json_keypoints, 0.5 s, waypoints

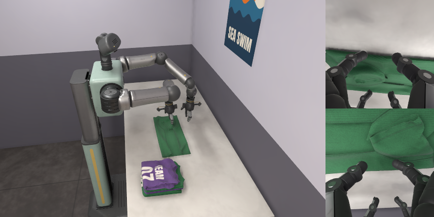R 465 110 888, 11 2 -99, -3 100 1, 43, tips 0 -31 145, 23 101 130, 0 29 146, -23 100 131. L 599 124 888, -8 3 -100, 2 -100 -3, 42, tips 0 30 145, 23 -103 129, 0 -29 146, -23 -103 129. Base. Camera 184 -1334 1939, 13 83 -54, 99 -16 -1
{"right": {"points": [452.3, 108.2, 1007.3, 466.4, 78.9, 887.6, 464.4, 141.6, 888.5], "thumb": [0.0, -31.0, 144.7], "index": [23.0, 101.2, 130.5], "middle": [0.0, 29.4, 146.3], "ring": [-23.0, 100.0, 131.5]}, "left": {"points": [608.2, 120.5, 1007.3, 599.6, 93.1, 886.7, 598.3, 155.0, 888.7], "thumb": [0.0, 30.5, 144.6], "index": [23.0, -102.8, 128.8], "middle": [0.0, -29.2, 146.3], "ring": [-23.0, -102.7, 128.8]}, "base": [0.0, 0.0, 0.000]}

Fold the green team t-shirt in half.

{"right": {"points": [453.2, 152.4, 997.6, 464.8, 117.8, 879.0, 480.5, 178.8, 879.5], "thumb": [0.0, -30.4, 144.1], "index": [23.0, 102.8, 129.8], "middle": [0.0, 29.8, 146.4], "ring": [-23.0, 103.8, 127.7]}, "left": {"points": [633.2, 102.2, 999.4, 619.2, 72.4, 879.8, 634.8, 133.1, 879.3], "thumb": [0.0, 30.9, 144.6], "index": [23.0, -103.7, 127.8], "middle": [0.0, -30.0, 146.4], "ring": [-23.0, -103.7, 127.8]}}
